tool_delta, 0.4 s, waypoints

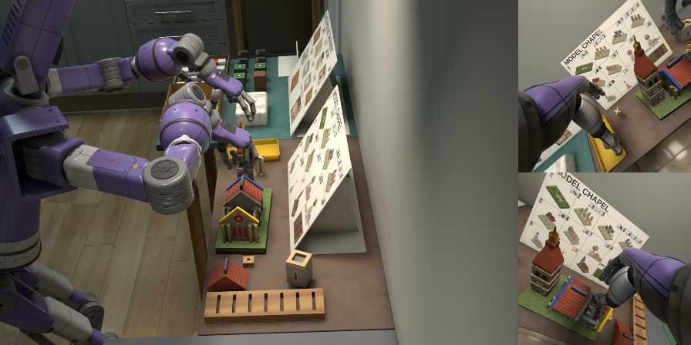R -115 955 1427, 0 100 1, 100 0 -7, 26, tips 15 26 124, 24 67 126, 6 67 125, -10 40 66. L -144 956 1681, 0 100 0, -98 0 19, 96, tips 15 12 123, 23 -106 124, 6 -106 125, -10 -40 66. Base. Camera 1166, -4 57 82, 100 7 0

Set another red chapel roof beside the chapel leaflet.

R529503528500500501501t500499500i500499500m500500500r500499500 L500500500t500500500i499500500m500500500r500500500
